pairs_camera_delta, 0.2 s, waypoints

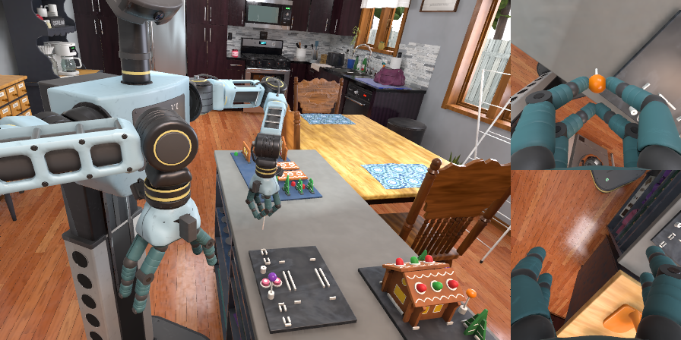R -130 159 487, -8 90 43, 66 -28 70, 112, tips 19 -66 131, 19 66 131, -19 66 131, -19 -66 131. L 19 130 963, -7 89 45, 78 33 -53, 16, tips 19 17 130, 19 -14 130, -19 -5 130, -19 5 130. Base. Camera 653, 8 -90 -43

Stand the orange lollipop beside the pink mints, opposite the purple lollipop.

R: position x=+0 y=-1 z=+0 rotation rx=+0.1 ry=+0.0 rz=+0.0 index index_x=+0 index_y=+0 index_z=+0 middle middle_x=+0 middle_y=+0 middle_z=+0 ring ring_x=+0 ring_y=+0 ring_z=+0 | L: position x=-9 y=+34 z=-64 rotation rx=-1.1 ry=-0.3 rz=+0.4 grip=-15 thumb thumb_x=+0 thumb_y=-13 thumb_z=-5 index index_x=+0 index_y=+20 index_z=-9 middle middle_x=+0 middle_y=+19 middle_z=-11 ring ring_x=+0 ring_y=-19 ring_z=-11 | base forward=+1 left=-1 turn_left=+0.0
